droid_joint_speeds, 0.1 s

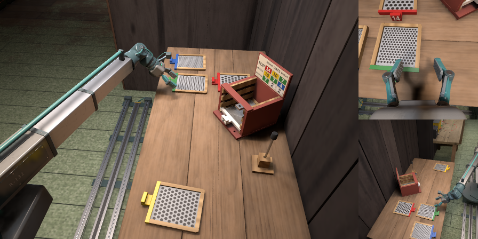R joints -73 87 205 251 -44 -72 76, 476 891 74, 72 7 -69, 9 -100 0, 70. Torso joints 649. Base. Camera 618 -175 868, -8 71 -70, 99 10 -1

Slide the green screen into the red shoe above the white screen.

[-0.18, 0.01, 0.068, 0.066, -0.07, -0.22, 0.23, 0.27, 0.000, 0.000, 0.000, 0.00]
